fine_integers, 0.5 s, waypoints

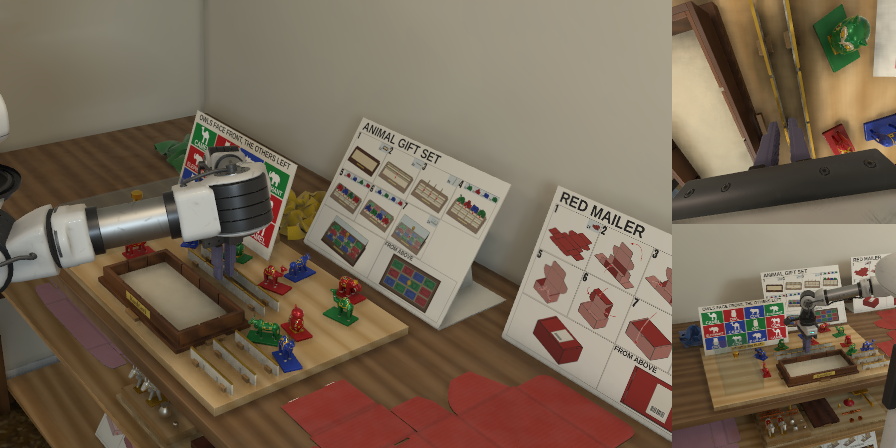R 732 154 52, 0 0 -100, 100 0 0, 14. Base. Camera -77 -1132 913, 58 68 -44, 78 -62 5
73216,15443,5217,22204,22219,-47,1381,0,0,0

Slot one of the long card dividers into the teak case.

73236,15338,3782,22193,22219,-32,1381,-3,-1,0
